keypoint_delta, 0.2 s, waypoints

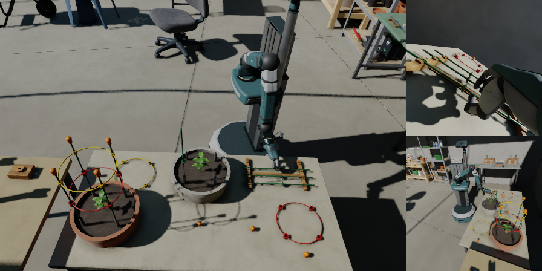R 418 1250 983, 19 90 -38, -3 -38 -92, 9, tips 17 30 106, 18 64 108, 6 43 74. Base. Camera 1911, 1 71 70, 100 -2 0

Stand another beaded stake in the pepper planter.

R502509496500500499500500499t500500500i500500500m500500500
